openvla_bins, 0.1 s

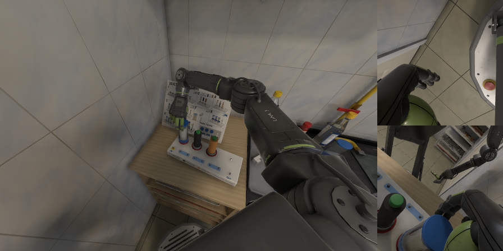R -30 -8 632, 1 70 71, -26 69 -68, 56, tips 14 8 124, 23 80 126, 6 79 125, -10 40 66, -21 39 60. L -236 808 547, 54 84 2, 70 -43 -58, 96, tips 15 12 123, 21 -106 124, 4 -106 125, -13 -107 122, -28 -104 102. Base. Head -25 45. Camera 1445, 0 -71 -71

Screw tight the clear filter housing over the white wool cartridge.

128 129 128 128 144 143 135 128 128 128 128 128 128 128 127 128 128 128 128 128 128 128 128 128 128 128 128 128 255 128 128 128 128 128 128 128 128 128 128 128 128 128 128 128 128 128 128 128 128
